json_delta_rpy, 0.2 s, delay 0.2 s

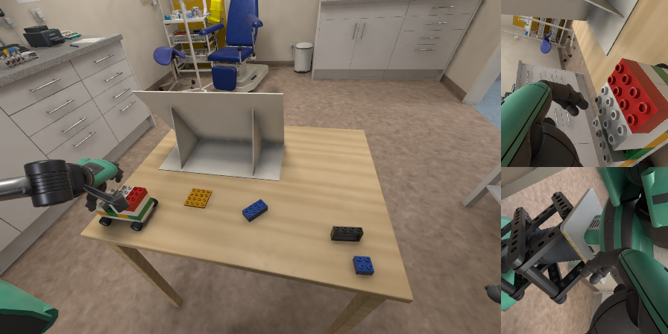R 270 -159 240, 5 47 -88, -99 11 0, 76, tips 15 1 124, 24 92 125, 6 92 125, -10 40 66, -21 39 60. L 379 537 95, -4 53 -85, -98 -18 -7, 79, tips 15 0 124, 24 -94 125, 6 -94 125, -10 -40 65, -21 -39 59. Base. Head 20 32. Camera 174 31 489, 68 29 -68, 33 -94 -7

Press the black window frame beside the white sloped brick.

{"left": {"position": {"x": 21.1, "y": -40.0, "z": 7.4}, "rotation": {"roll": 0.0, "pitch": 0.4, "yaw": -6.4}}}
